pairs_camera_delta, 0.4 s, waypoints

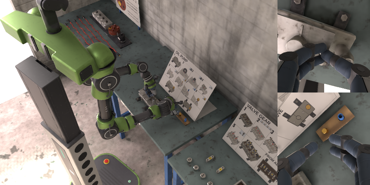R 239 109 1969, 44 37 82, 0 91 -41, 19, tips 0 -19 146, 12 17 147, -12 17 147. L 83 18 2105, 7 66 75, 72 49 -49, 0, tips 0 4 143, 12 -4 145, -12 -4 145. Base. Camera 2517, -8 -66 -75

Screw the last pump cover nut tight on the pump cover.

R: position x=+0 y=-1 z=+1 rotation rx=-0.1 ry=-0.1 rz=+0.1 grip=+1 thumb thumb_x=+0 thumb_y=+0 thumb_z=+0 index index_x=+0 index_y=+1 index_z=+0 middle middle_x=+0 middle_y=+0 middle_z=+0 | L: position x=+2 y=+2 z=+2 rotation rx=+2.9 ry=+28.8 rz=+31.9 thumb thumb_x=+0 thumb_y=-7 thumb_z=-3 index index_x=+0 index_y=+6 index_z=-2 middle middle_x=+0 middle_y=+6 middle_z=-3 | base forward=+0 left=+0 turn_left=+0.0
